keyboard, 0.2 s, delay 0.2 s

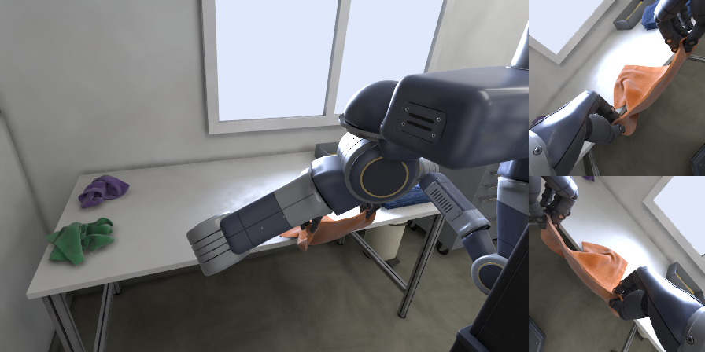R 360 538 796, 0 100 -1, -63 1 78, 0, tips 18 43 123, 22 54 126, 3 48 125, -13 47 121, -28 49 109. L 166 538 718, -1 100 0, 8 0 -100, 0, tips 16 -40 124, 22 -51 126, 4 -49 126, -13 -47 122, -28 -49 110. Base. Camera 1491, 2 46 89, 100 -4 0

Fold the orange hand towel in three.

-
